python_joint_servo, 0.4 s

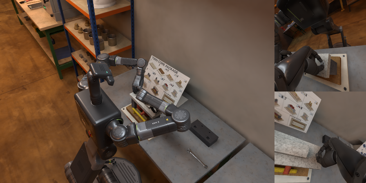R joints 105 28 -98 131 65 -97 115, 373 -75 1055, 1 -1 -100, 97 -24 1, 2, tips 14 35 123, 16 58 124, 7 45 63, -10 43 56, -22 42 51. L joints 88 45 -81 98 126 -96 -87, 365 163 1056, 0 0 -100, 81 59 0, 1, tips 14 -36 124, 16 -59 125, 7 -45 63, -10 -43 56, -22 -42 51. Torso joints 342. Base. Camera -285 -828 2185, 40 60 -69, 83 -56 0
right.servo_j([1.835, 0.493, -1.713, 2.281, 1.136, -1.697, 2.007])
right.gripper.move(0.002)
right.move_thumb(0.014, 0.035, 0.123)
right.move_index(0.016, 0.058, 0.124)
right.move_middle(0.007, 0.045, 0.063)
right.move_ring(-0.010, 0.043, 0.056)
right.move_little(-0.022, 0.042, 0.051)
left.servo_j([1.536, 0.783, -1.419, 1.709, 2.203, -1.675, -1.517])
left.gripper.move(0.001)
left.move_thumb(0.014, -0.036, 0.124)
left.move_index(0.016, -0.059, 0.125)
left.move_middle(0.007, -0.045, 0.063)
left.move_ring(-0.010, -0.043, 0.056)
left.move_little(-0.022, -0.042, 0.051)
torso.move(0.342)
base.move(0.000, 0.000, 0.000)

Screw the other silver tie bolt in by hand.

right.servo_j([1.835, 0.491, -1.712, 2.280, 1.137, -1.697, 2.007])
right.gripper.move(0.000)
right.move_thumb(0.019, 0.046, 0.120)
right.move_index(0.017, 0.051, 0.122)
right.move_middle(0.007, 0.045, 0.064)
right.move_ring(-0.011, 0.043, 0.056)
left.servo_j([1.537, 0.782, -1.419, 1.707, 2.203, -1.678, -1.516])
left.gripper.move(0.000)
left.move_thumb(0.015, -0.046, 0.121)
left.move_index(0.018, -0.049, 0.121)
left.move_middle(0.007, -0.044, 0.063)
left.move_ring(-0.011, -0.042, 0.056)
left.move_little(-0.021, -0.042, 0.051)
